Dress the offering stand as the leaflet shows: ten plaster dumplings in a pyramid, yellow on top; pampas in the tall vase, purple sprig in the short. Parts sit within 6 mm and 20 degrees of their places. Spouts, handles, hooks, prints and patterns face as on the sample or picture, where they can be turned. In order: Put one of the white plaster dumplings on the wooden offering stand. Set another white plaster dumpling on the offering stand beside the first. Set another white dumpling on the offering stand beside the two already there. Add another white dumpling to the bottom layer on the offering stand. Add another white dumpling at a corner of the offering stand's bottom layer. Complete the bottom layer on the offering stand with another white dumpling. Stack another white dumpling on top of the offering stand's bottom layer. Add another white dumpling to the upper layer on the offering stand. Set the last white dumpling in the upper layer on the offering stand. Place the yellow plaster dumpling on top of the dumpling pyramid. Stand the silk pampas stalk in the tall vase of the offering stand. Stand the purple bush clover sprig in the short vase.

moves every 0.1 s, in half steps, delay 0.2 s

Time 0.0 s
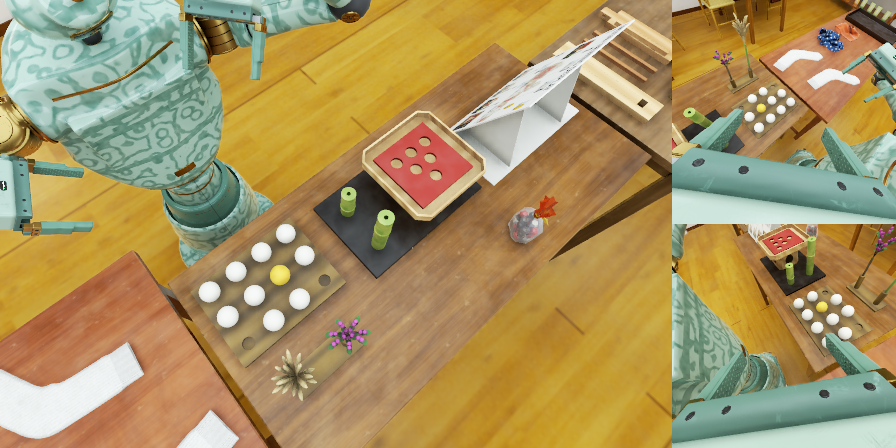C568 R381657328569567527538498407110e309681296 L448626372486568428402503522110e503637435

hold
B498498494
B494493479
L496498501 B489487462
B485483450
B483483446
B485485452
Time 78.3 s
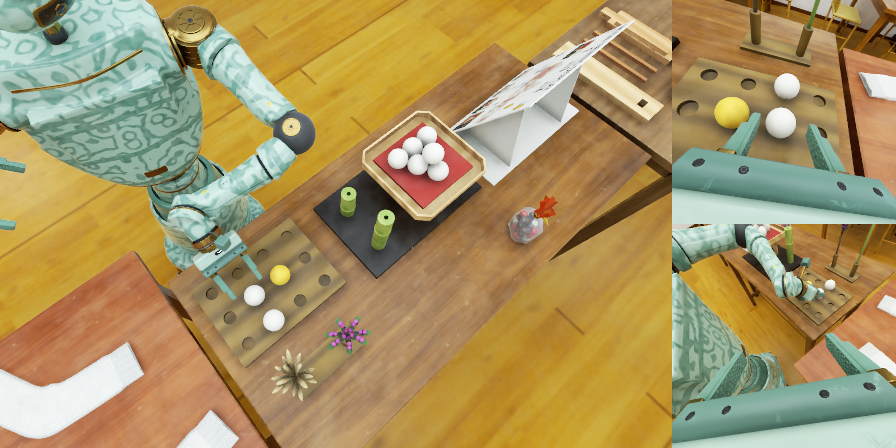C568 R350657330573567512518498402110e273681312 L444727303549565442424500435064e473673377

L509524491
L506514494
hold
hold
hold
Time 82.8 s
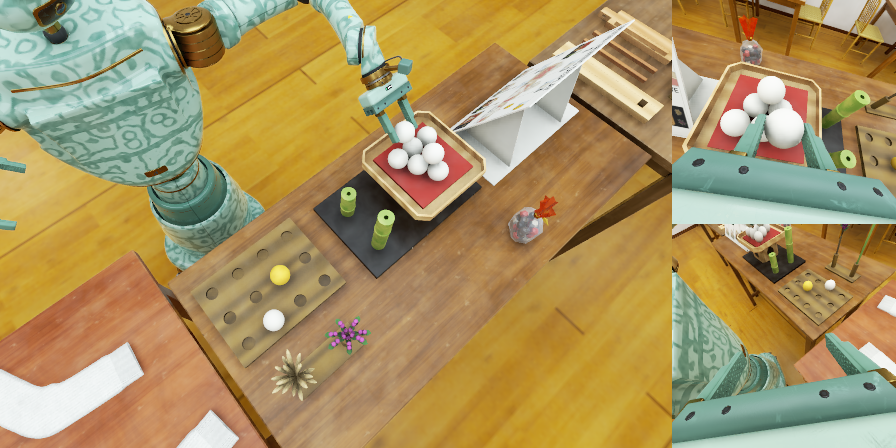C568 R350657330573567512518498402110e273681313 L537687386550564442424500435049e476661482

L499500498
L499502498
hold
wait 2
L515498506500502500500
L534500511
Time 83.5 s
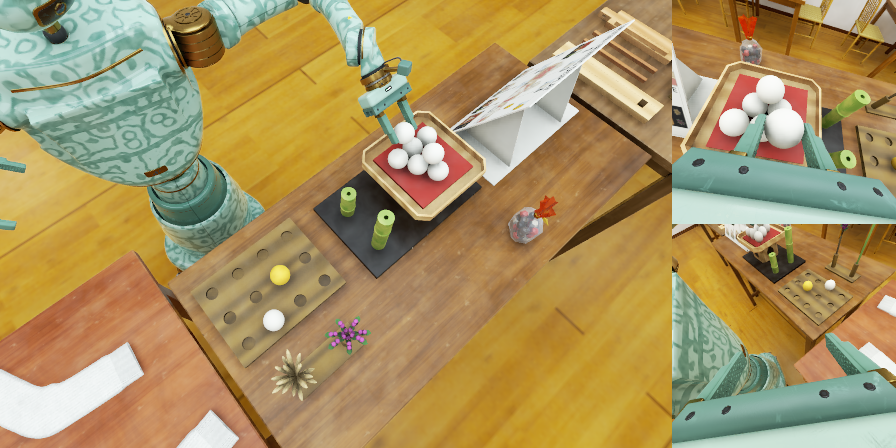C568 R350657330573567512518498402110e273681313 L537688386550564442424500435049e477661481

L551504513
L558506514e514506483
L550512512
L538520507
L523522504
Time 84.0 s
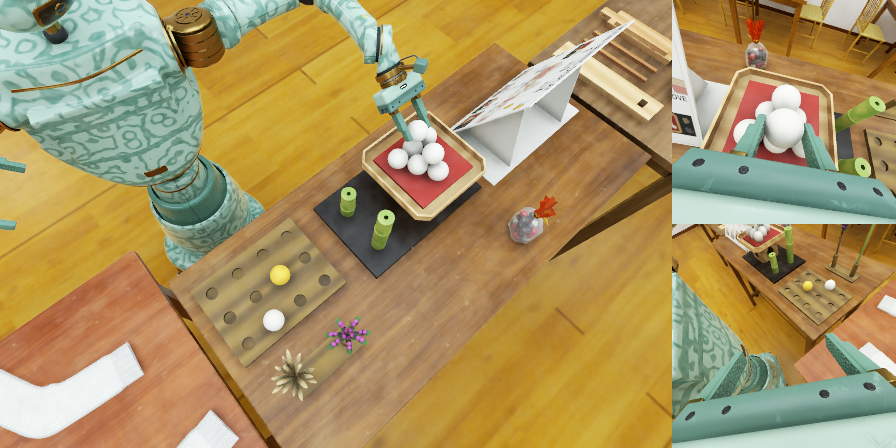C568 R350657330573567512518498402110e273681312 L547689388549565441423500436049e479661479

L509518500
L504514498
L501508497
hold
hold
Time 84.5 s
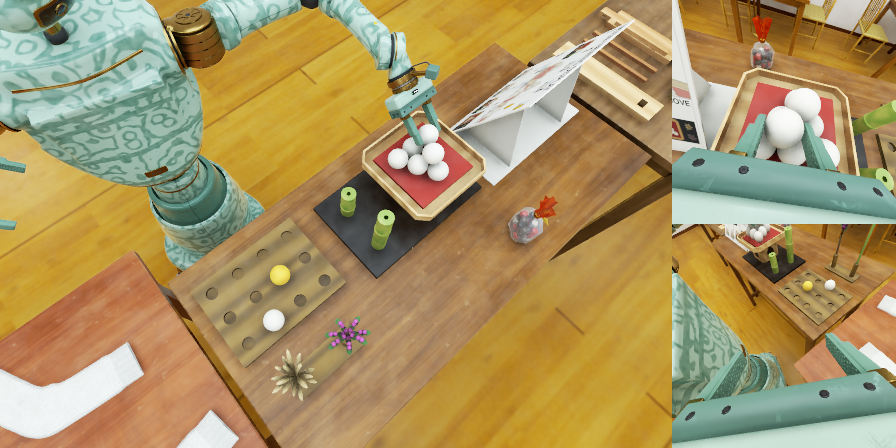C568 R350657330573567512518498402110e273681312 L553694389549564441424500436049e480661477

hold
L498500501500500500514
hold
hold
hold
L496488505
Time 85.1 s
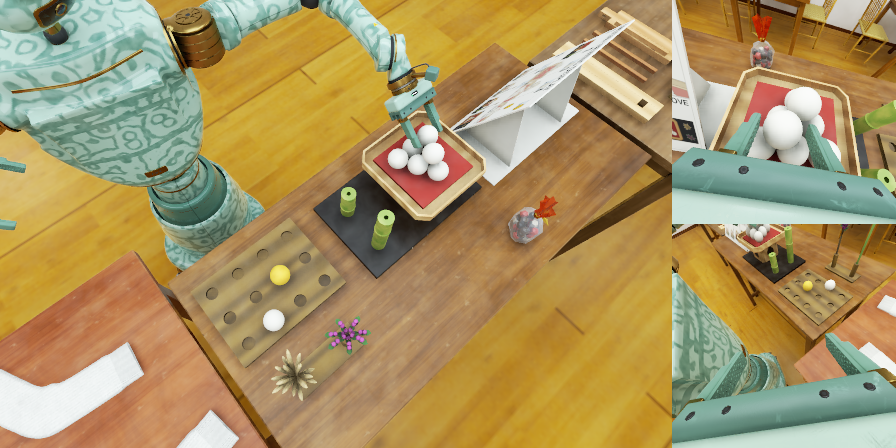C568 R350657330573567512518498402110e273681312 L553695389549564441424500436063e480661477

L490468515
L476450515
L460440506
L443442488
L428454464500502500500e500498500
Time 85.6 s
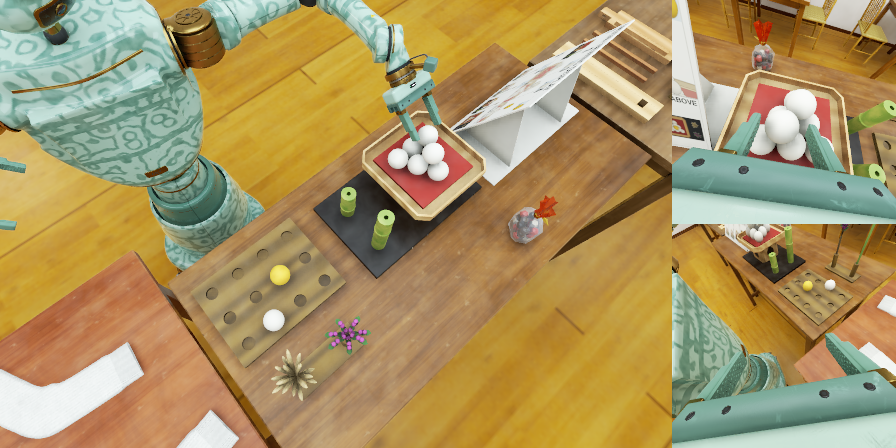C568 R350657330573567512518498402110e273681312 L550689391549564441424500436063e478661479

L420470446e509500491
L417486436500504500500e516496480
L418498433500506500500
L420508432500506500500
L421514429500506500500
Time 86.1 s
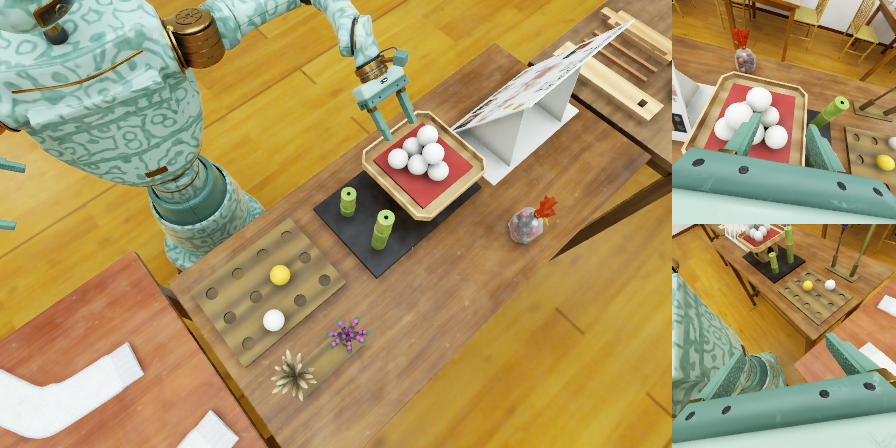C568 R350657330573567512518498402110e273681312 L531678380549564441423500437063e479659478

L422520428501506502500
L423524430498506501500
L426526431498506501500
L425530429500506500500
L429532427500504500500
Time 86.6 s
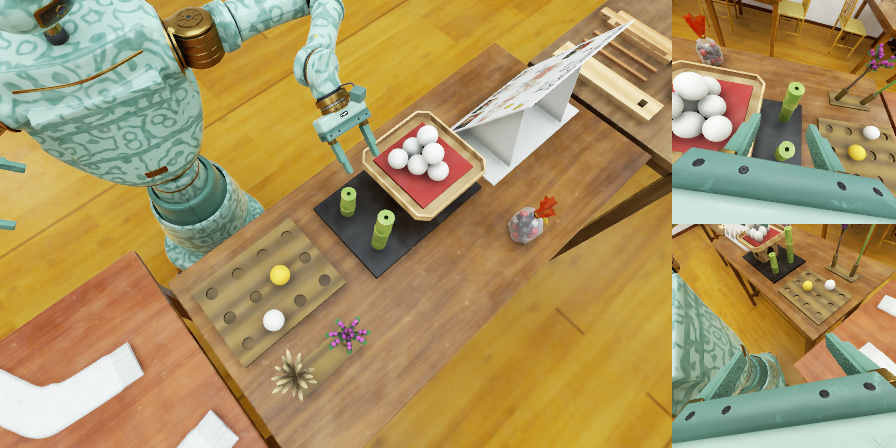C568 R350657330573567512518498402110e273681312 L510683361546564438419500441063e487657466

L431534428500504500500e530498409
L431536428500504500500
L432536430498504501500
L431540428498504501500
L435540426500504500500
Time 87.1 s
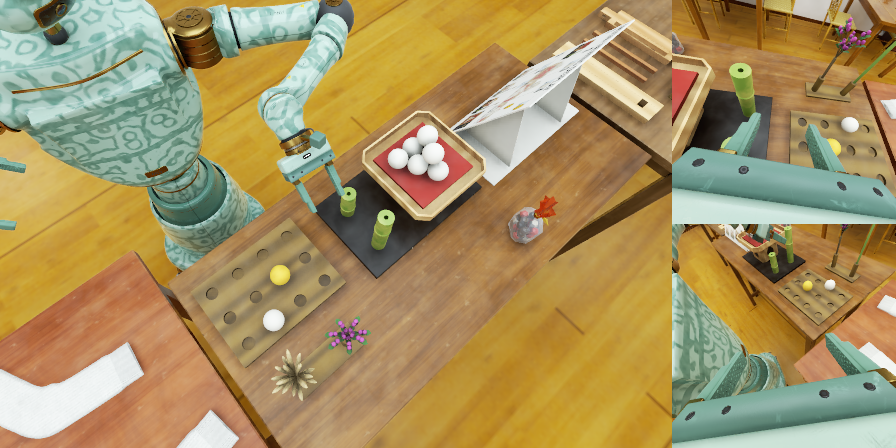C568 R350657330573567512518498402110e273681312 L492691343543564437417500444063e495657442

L437538427500504500500
L437538427500504500500
L438540424500504500500
L442542422500504500500
L445542420498504501500e462522409
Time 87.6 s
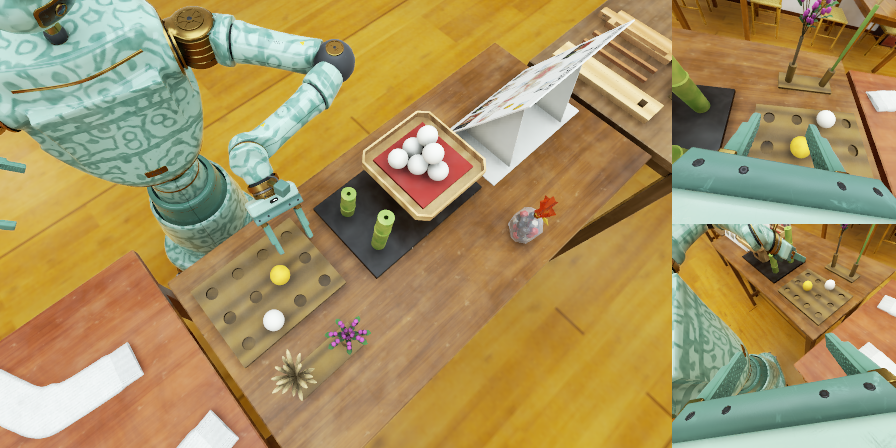C568 R350657330573567512518498402110e273681312 L472703321541564435415500447063e494661413

L451542422e459520417
L456544424
L469546430500502500500
L485546442
L496536463
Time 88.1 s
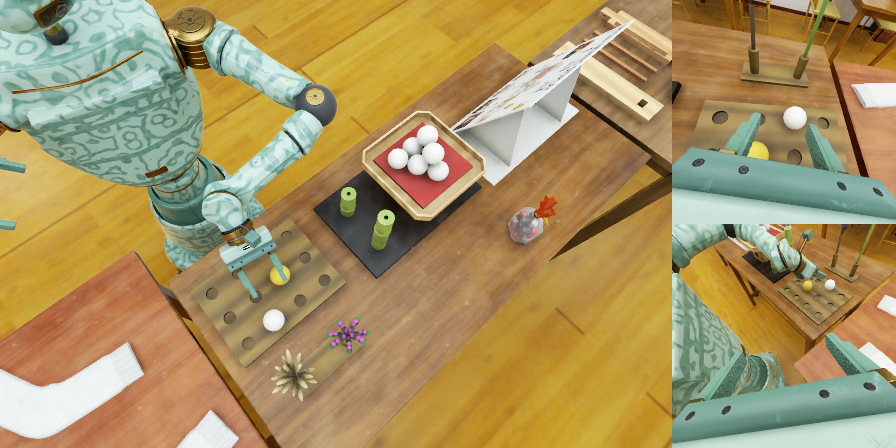C568 R350657330573567512518498402110e273681312 L458716299539564434414500449063e484668388

L501516486
hold
hold
hold
hold
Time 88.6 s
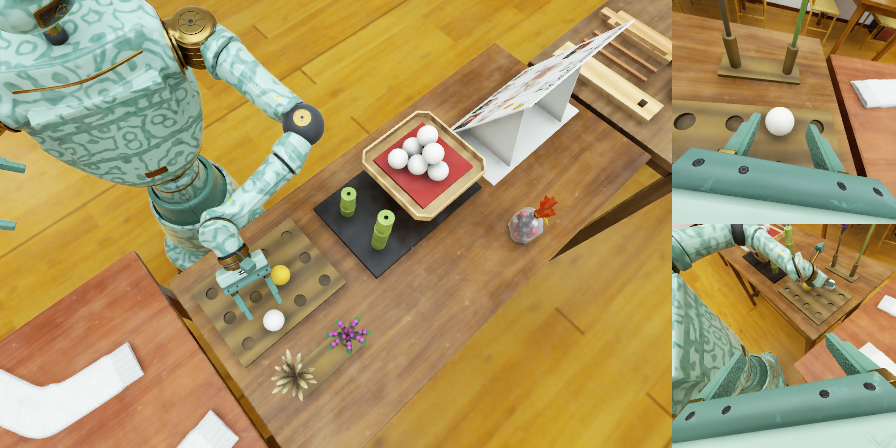C568 R350657330573567512518498402110e273681312 L456723290539564434414500449063e478672382

hold
L503498501
hold
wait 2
L508524489
L517550477
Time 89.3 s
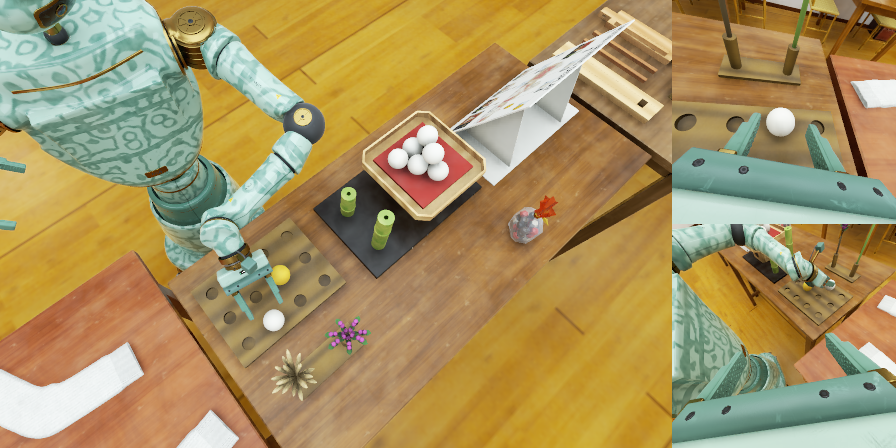C568 R350657330573567512518498402110e273681312 L456723290539564434414500449063e478672382

L514552476
L511538483
L507524487
L503514494
L501506497
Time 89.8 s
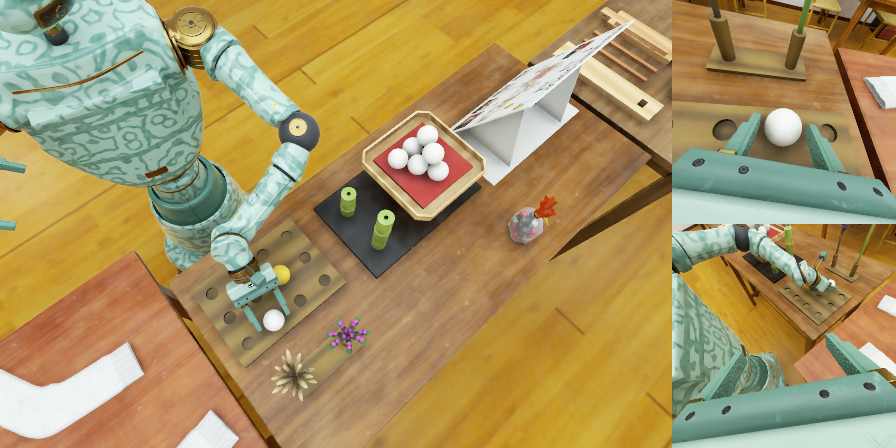C568 R350657330573567512518498402110e273681312 L460734285539564434414500449063e475677380

hold
hold
hold
L501498502500500500482
hold
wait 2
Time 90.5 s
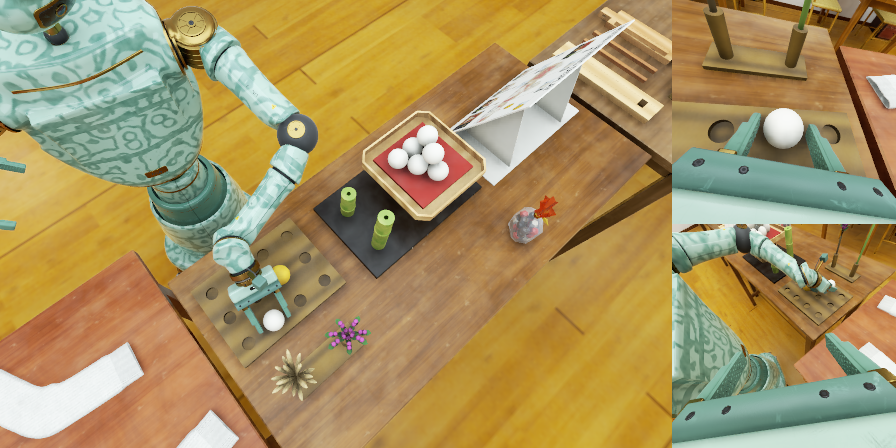C568 R350657330573567512518498402110e273681312 L460735284539564434414500449063e475678379

L498486501
L498466501
L505444509
L515432524500498500500
L529426541500492500500
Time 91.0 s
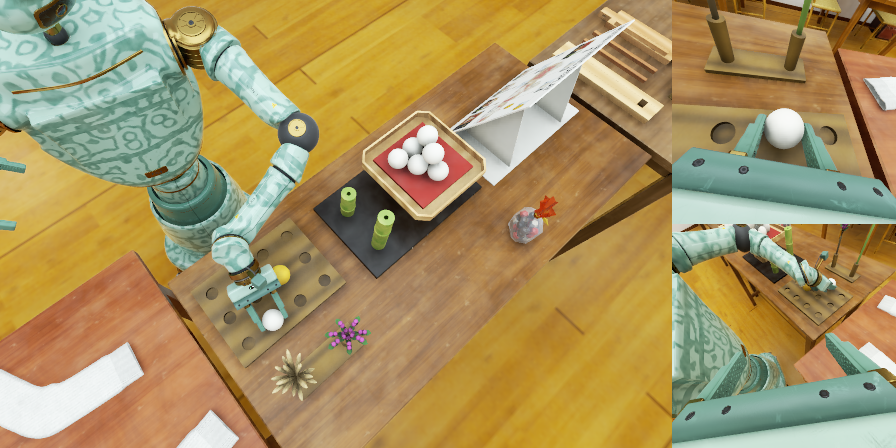C568 R350657330573567512518498402110e273681312 L460732284539564434414500449049e475676380

L543428554500484500500e534460536
L552434565500476500500e534460541
L557442571500470500500e529466541
L562446576500466500500
L564450576502464499500
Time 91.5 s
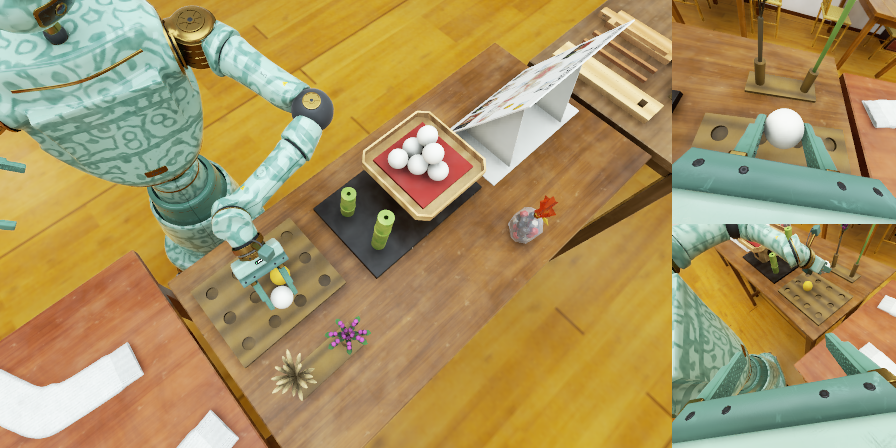C568 R350657330573567512518498402110e273681312 L469713296545564438420499440049e484666389

L566456580502464499500
L569458581500464500500
L569460581500464500500
L569462581502464499500
L570466583502464499500
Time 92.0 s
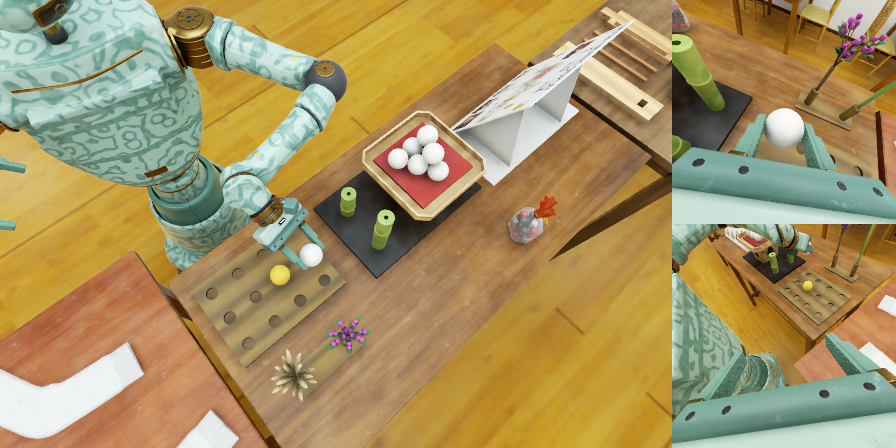C568 R350657330573567512518498402110e273681312 L484701315561564454440500420049e491659402

L570470583500464500500
L572472582500464500500
L573476583500464500500
L573478583502464499500
L573480583502464499500
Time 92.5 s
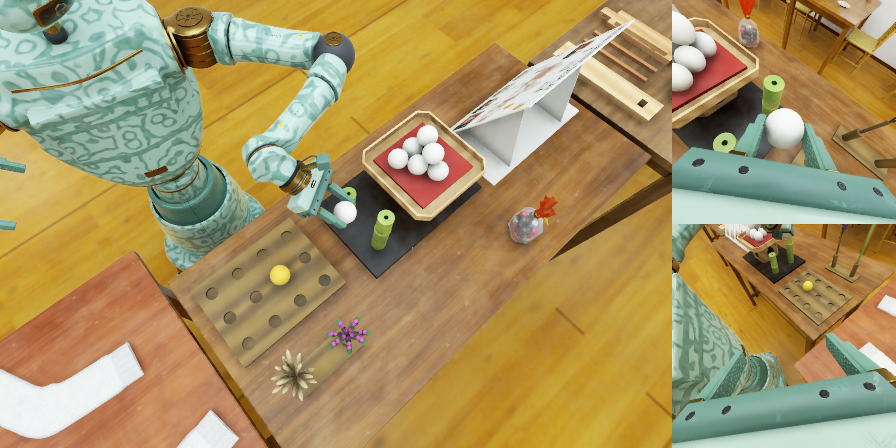C568 R350657330573567512518498402110e273681312 L505691339573565478472499404049e495655416

L573482583500464500500
L573486583500466500500
L570490583500470500500
L568494579502476499500
L562502568502484499500
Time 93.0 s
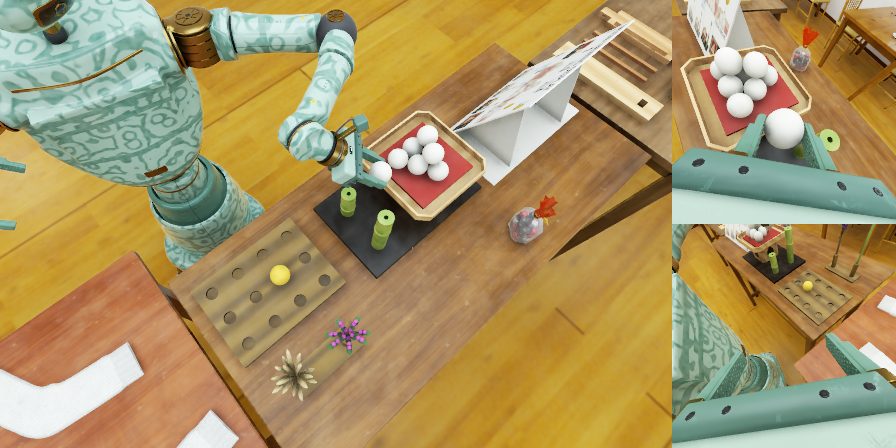C568 R350657330573567512518498402110e273681312 L525686361576565503504500400049e496654431

L551510556500490500500
L534512538
L515506519
hold
hold
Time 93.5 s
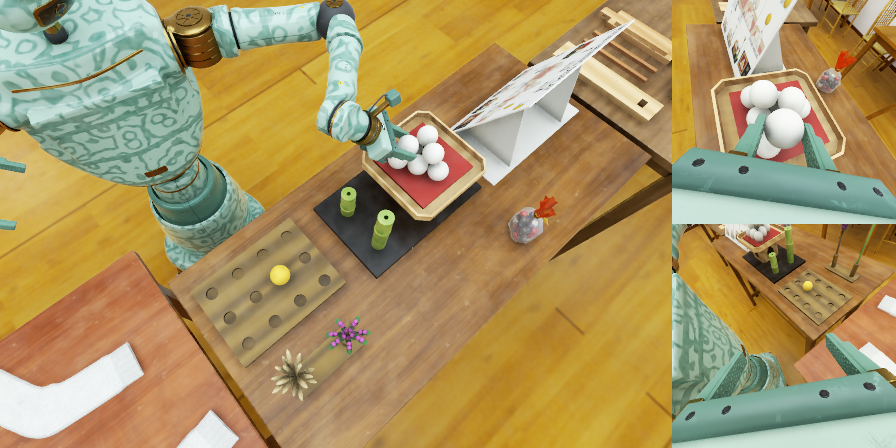C568 R350657330573567512518498402110e273681312 L540688378575565514518500402049e495656443

hold
hold
hold
L497500499
hold
hold
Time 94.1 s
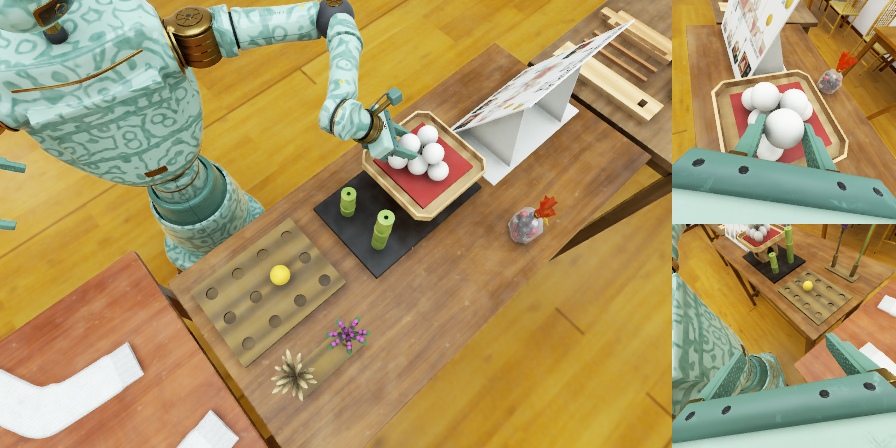C568 R350657330573567512518498402110e273681312 L540688379575565514518500402049e495656443

hold
L511514512
L521530523
L519532519
L509524509
L504514503
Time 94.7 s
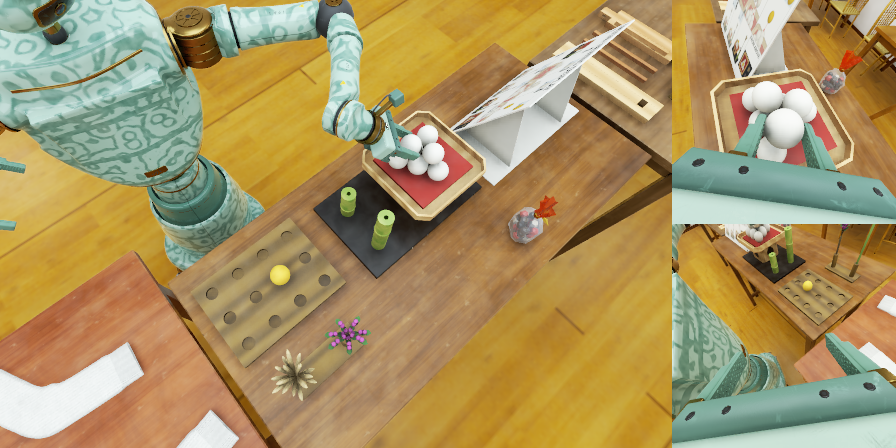C568 R350657330573567512518498402110e273681312 L542691381575565514518500402049e495657445

L501506502
L500502500
hold
hold
hold
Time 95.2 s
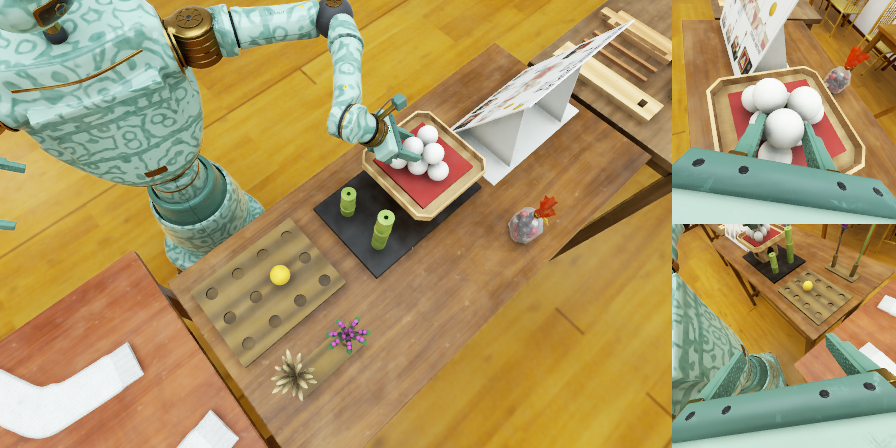C568 R350657330573567512518498402110e273681312 L544695382575565513518500402049e494657446

L499500503500500500514
hold
hold
L500498500
L493486499
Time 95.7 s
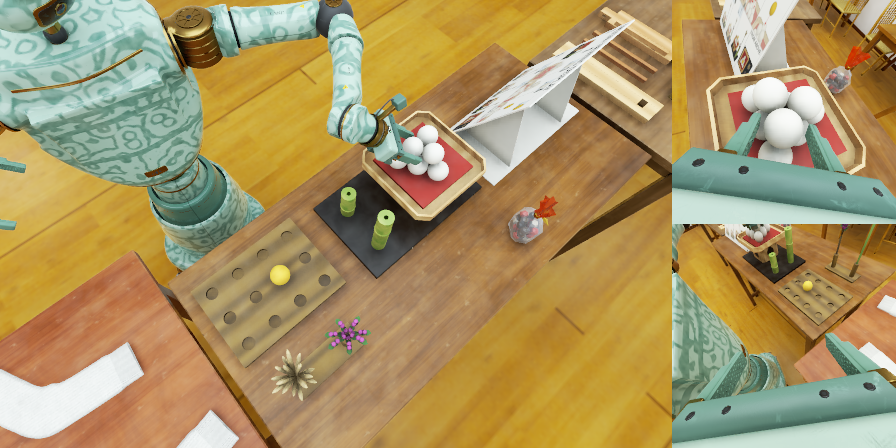C568 R350657330573567512518498402110e273681312 L544695382575565514518500402063e494657446

L482466496
L464452492
L443448483499504498500
L426460472499512498500e505482484
L413482457502520499500
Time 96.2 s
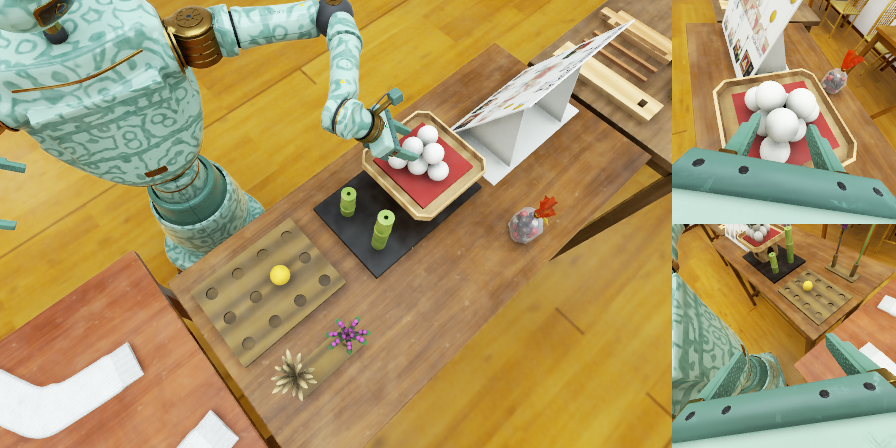C568 R350657330573567512518498402110e273681312 L540689381575565513517500402063e495656446

L405504447502528499500
L404520441501534502500
L405526438501536502500
L406530437500536500500
L408534436500538500500
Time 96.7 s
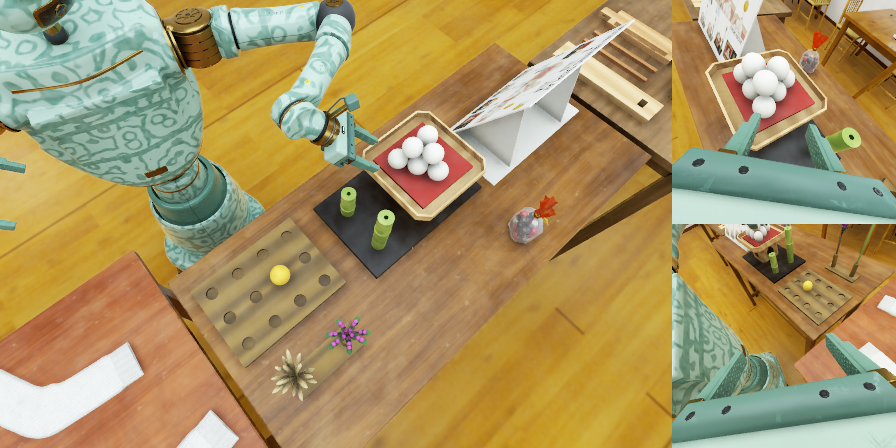C568 R350657330573567512518498402110e273681312 L516686369577564497497500400063e496654439

L410536435501538502500
L409538433499538503500
L412540434499538503500
L412542434500538500500
L413544431500538500500e487518430
